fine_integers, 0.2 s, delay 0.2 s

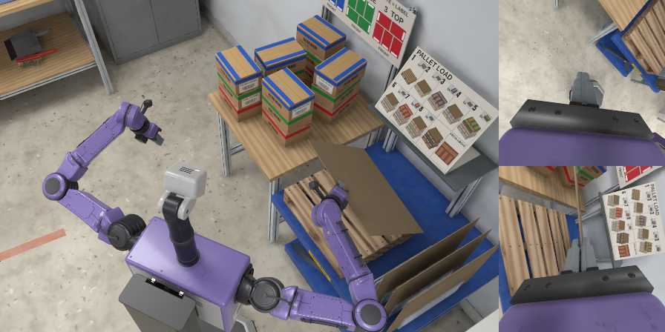R 562 -311 344, 90 2 -43, 41 -33 85, 7. L 446 362 389, 34 -19 -92, -7 -98 18, 0. Base. Camera -400 -431 1705, 54 27 -80, 43 -90 -2
56213,-31127,34362,18257,13070,11609,669,44566,36175,38914,29093,-556,5147,0,0,0,0

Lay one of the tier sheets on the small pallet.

55846,-27317,23320,15470,12725,11859,18,44586,36193,38890,29091,-555,5159,48,-2,0,2
